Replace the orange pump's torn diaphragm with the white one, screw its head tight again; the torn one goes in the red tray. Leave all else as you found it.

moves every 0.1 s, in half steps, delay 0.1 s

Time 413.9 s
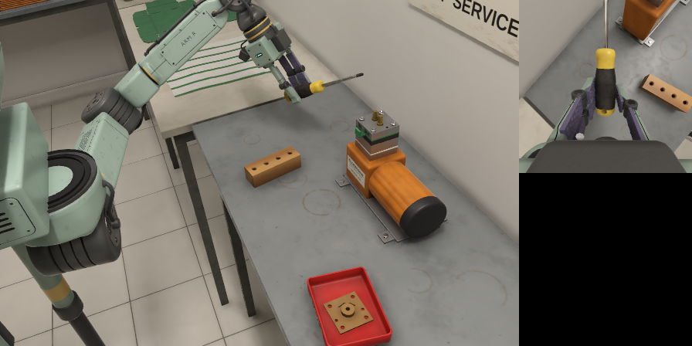C540 R508635478545587481446510417032e408626456

R509518527538564507500e537476504
R510520525535568507500e540478503
R511520528533568508500e541478502
R509520527530568512500e542478500
R509518527528570512500e543476498
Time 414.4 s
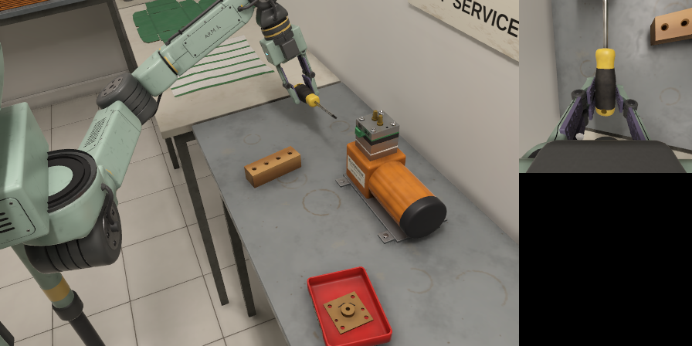C540 R511640486529595488408524469032e418619457

R511520528526570511500e543478498
R511522528523572512500e544482497
R511522528519570514500e542484493
R511526528517572515500e545482492
R512530526514570516500
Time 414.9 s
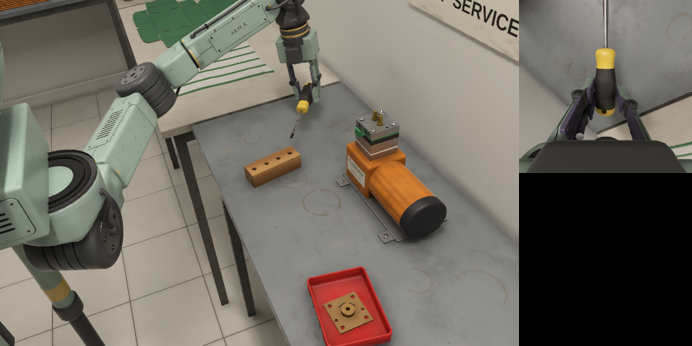C540 R514646493511599495408512536032e430614456

R510534525512564514500
R507538519507550511500
R504540512505532508500
R500538507502516504500
R502534501500506500500
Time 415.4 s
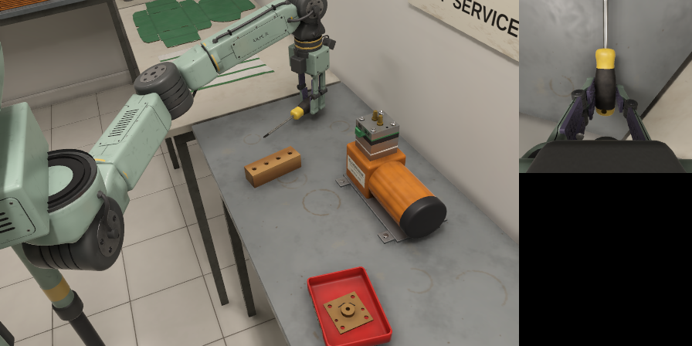C540 R516656498499600500432499574032e439614454

R500526500
R500516500
hold
hold
R500502500500500500530
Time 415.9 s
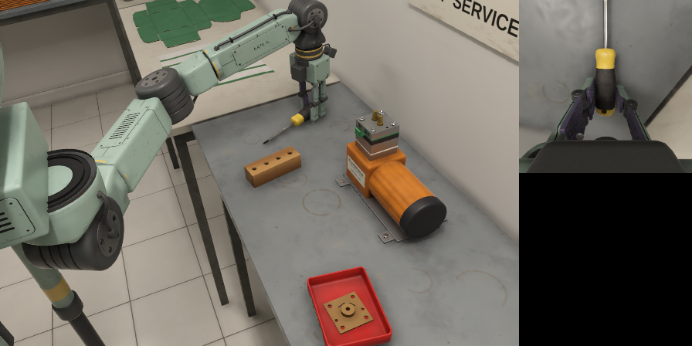C540 R516661498500600500433500575032e439617454

hold
hold
hold
hold
hold
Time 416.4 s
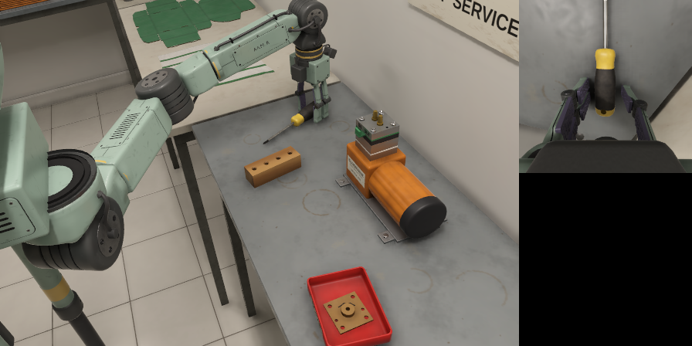C540 R516661498500600500433500575057e439617454

hold
hold
R500486500
R500468500
R500440500e509460496
R501416498
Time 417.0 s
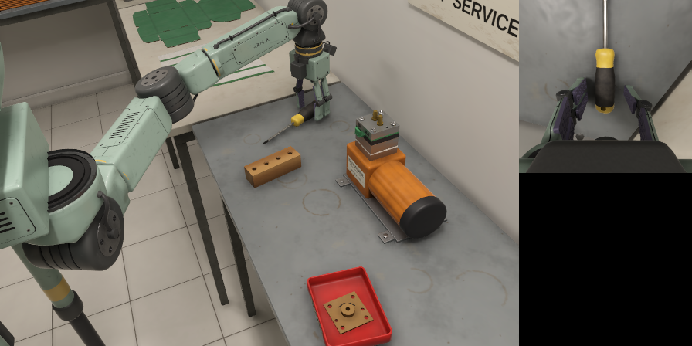C540 R516658498500600500433500575062e439616454

R501398498
R501394498e525432482
R500400500e525426478
R498416499e522440479
R500440500
